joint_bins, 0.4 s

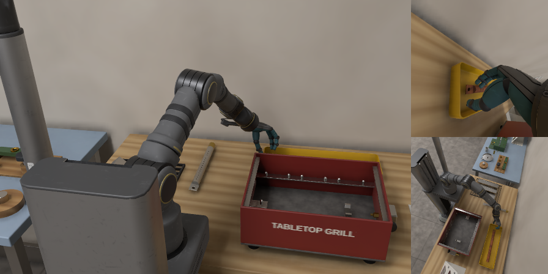R joints 15 54 7 74 -66 40 73, 610 -198 894, -13 -24 -96, 74 -67 6, 38, tips 13 14 104, 20 65 106, 6 65 105. Torso joints 583. Base. Camera -661 -321 1621, 85 22 -47, 23 -97 -4

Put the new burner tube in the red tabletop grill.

105 128 131 125 154 164 176 120 128 128 128 128 128 128 128 128 128 128 128 128 128
